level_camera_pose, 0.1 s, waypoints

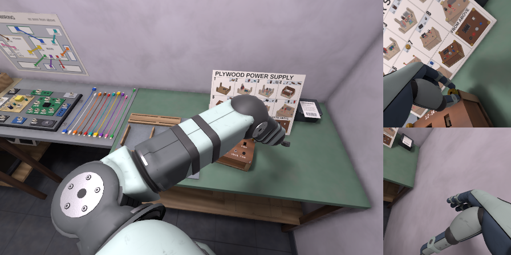R 519 216 -184, 0 100 0, 69 0 73, 81, tips 13 -10 103, 18 89 104, 3 90 105, -11 90 102. L 284 670 459, 0 100 0, -18 0 -98, 3, tips 12 -28 105, 16 -50 106, 5 -38 59, -9 -35 51. Base. Head 43 52. Camera 765, 0 79 62, 100 0 0
R630554204500600500569500573081t500500500i500500500m500500500r500500500 L571668365500600500482500402003t500500500i500500500m500500500r500500500 B500500500 E500500

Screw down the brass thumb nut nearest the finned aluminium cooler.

L571668365499600499483499401000t498486497i502514496r500500499 E497500
